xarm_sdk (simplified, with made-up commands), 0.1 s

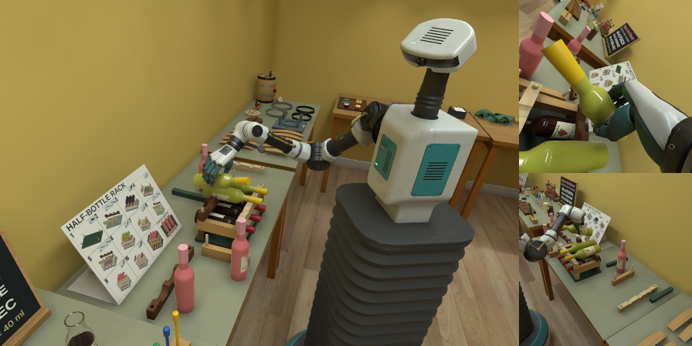R 526 -326 246, 27 6 -96, 66 71 24, 51, tips 16 13 125, 21 78 126, 4 80 126, -13 78 122, -28 75 109. Base. Camera 570 783 902, -16 -86 -48, -99 14 7
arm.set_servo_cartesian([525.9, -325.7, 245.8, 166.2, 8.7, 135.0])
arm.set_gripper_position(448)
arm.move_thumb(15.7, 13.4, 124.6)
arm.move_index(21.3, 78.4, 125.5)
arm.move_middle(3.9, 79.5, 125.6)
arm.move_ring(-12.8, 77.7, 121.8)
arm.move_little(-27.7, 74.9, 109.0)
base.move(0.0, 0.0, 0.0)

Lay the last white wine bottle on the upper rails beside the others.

arm.set_servo_cartesian([520.8, -317.9, 230.2, 169.7, 15.6, 140.7])
arm.set_gripper_position(316)
arm.move_thumb(17.1, 50.2, 115.3)
arm.move_index(20.7, 60.1, 122.2)
arm.move_middle(3.9, 68.2, 123.2)
arm.move_ring(-12.6, 74.1, 120.8)
arm.move_little(-27.7, 75.0, 109.0)
base.move(0.1, -0.2, 0.0)
